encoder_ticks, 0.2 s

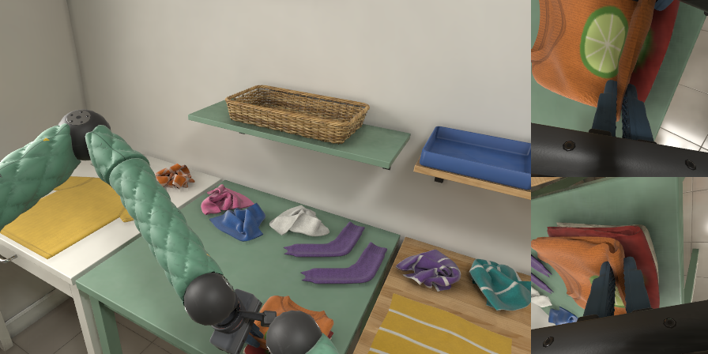R joints 102 86 -101 143 -109 66 152, 559 -350 872, 48 17 -86, -87 5 -48, 11. L joints 109 4 -104 119 69 -74 31, 560 -255 871, 48 -17 -86, -88 -4 -48, 8. Torso joints 497. Base. Camera 61 -545 1558, 77 43 -46, 50 -87 3
3205,3022,903,3672,804,2800,3778,11,3286,2089,869,3397,2831,1207,2396,8,497,0,0,2048

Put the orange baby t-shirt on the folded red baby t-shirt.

3205,3022,903,3672,803,2800,3779,24,3286,2089,869,3397,2831,1207,2397,27,497,0,0,2048
